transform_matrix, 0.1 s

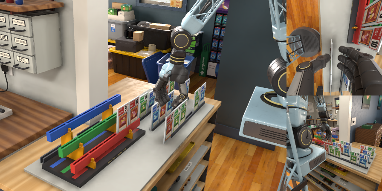R 488 132 210, 8 1 -100, 99 -7 8, 22, tips 0 -24 176, 30 22 178, 0 21 178, -30 22 178. Base. Camera 92 1245 743, 39 -83 -40, -89 -45 5
matrix: 0.073 0.994 0.077 0.488 0.997 -0.074 0.006 0.132 0.012 0.077 -0.997 0.210; gripper: 0.022; thumb: 0.000 -0.024 0.176; index: 0.030 0.022 0.178; middle: 0.000 0.021 0.178; ring: -0.030 0.022 0.178
base: 0.000 0.000 0.000

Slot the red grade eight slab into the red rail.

matrix: 0.074 0.995 0.072 0.481 0.997 -0.074 0.001 0.126 0.006 0.072 -0.997 0.184
